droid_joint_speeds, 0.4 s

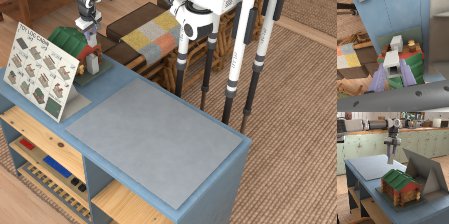R joints 102 107 -84 105 -81 103 -86, 520 -386 251, -19 -16 -97, 98 -3 -19, 30. Torso joints 650. Base. Camera 1571 875 1360, -57 -43 -70, -64 77 5

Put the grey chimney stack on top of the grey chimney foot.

[0.01, -0.15, -0.21, 0.07, -0.22, -0.17, 0.04, 1.00, 0.000, 0.000, 0.000, 0.000]
